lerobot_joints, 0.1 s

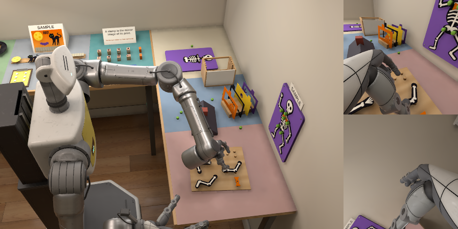R joints -9 26 54 144 -122 60 -92, 434 -405 294, 84 54 3, 54 -84 0, 104, tips 9 -10 133, 25 112 135, 7 113 135, -11 113 131. L joints 97 9 -92 72 -127 96 -8, 674 -106 74, 61 -19 -77, -30 -95 -1, 40, tips 13 -12 129, 16 -89 131, 7 -47 80, -11 -44 71. Torso joints 633. Base. Camera 303 -826 1233, 12 65 -75, 98 -18 0
{"right_j1.pos": -8.8, "right_j2.pos": 26.2, "right_j3.pos": 54.2, "right_j4.pos": 144.2, "right_j5.pos": -121.6, "right_j6.pos": 60.1, "right_j7.pos": -92.4, "right_grip.pos": 100, "right_thumb_x.pos": 8.8, "right_thumb_y.pos": -9.9, "right_thumb_z.pos": 133.1, "right_index_x.pos": 24.9, "right_index_y.pos": 112.2, "right_index_z.pos": 134.9, "right_middle_x.pos": 6.5, "right_middle_y.pos": 112.7, "right_middle_z.pos": 135.4, "right_ring_x.pos": -11.4, "right_ring_y.pos": 113.1, "right_ring_z.pos": 131.4, "left_j1.pos": 97.2, "left_j2.pos": 8.7, "left_j3.pos": -92.0, "left_j4.pos": 72.4, "left_j5.pos": -127.1, "left_j6.pos": 96.0, "left_j7.pos": -8.4, "left_grip.pos": 38, "left_thumb_x.pos": 12.8, "left_thumb_y.pos": -12.4, "left_thumb_z.pos": 129.2, "left_index_x.pos": 15.8, "left_index_y.pos": -89.3, "left_index_z.pos": 130.8, "left_middle_x.pos": 7.0, "left_middle_y.pos": -47.2, "left_middle_z.pos": 80.2, "left_ring_x.pos": -10.7, "left_ring_y.pos": -43.5, "left_ring_z.pos": 71.3, "t1.pos": 632.8, "forward.pos": 0.0, "left.pos": 0.0, "turn_left.pos": 0.0}

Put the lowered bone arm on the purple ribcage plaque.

{"right_j1.pos": -8.8, "right_j2.pos": 26.2, "right_j3.pos": 54.1, "right_j4.pos": 144.3, "right_j5.pos": -121.6, "right_j6.pos": 60.1, "right_j7.pos": -92.4, "right_grip.pos": 100, "right_thumb_x.pos": 8.8, "right_thumb_y.pos": -9.9, "right_thumb_z.pos": 133.1, "right_index_x.pos": 24.9, "right_index_y.pos": 112.2, "right_index_z.pos": 134.9, "right_middle_x.pos": 6.5, "right_middle_y.pos": 112.7, "right_middle_z.pos": 135.4, "right_ring_x.pos": -11.4, "right_ring_y.pos": 113.1, "right_ring_z.pos": 131.4, "left_j1.pos": 96.0, "left_j2.pos": 5.0, "left_j3.pos": -92.6, "left_j4.pos": 68.4, "left_j5.pos": -128.3, "left_j6.pos": 95.0, "left_j7.pos": -8.2, "left_grip.pos": 38, "left_thumb_x.pos": 12.5, "left_thumb_y.pos": -12.4, "left_thumb_z.pos": 129.2, "left_index_x.pos": 15.8, "left_index_y.pos": -89.3, "left_index_z.pos": 130.8, "left_middle_x.pos": 7.1, "left_middle_y.pos": -47.2, "left_middle_z.pos": 80.1, "left_ring_x.pos": -10.8, "left_ring_y.pos": -43.4, "left_ring_z.pos": 70.6, "t1.pos": 632.9, "forward.pos": 0.0, "left.pos": 0.0, "turn_left.pos": 0.0}
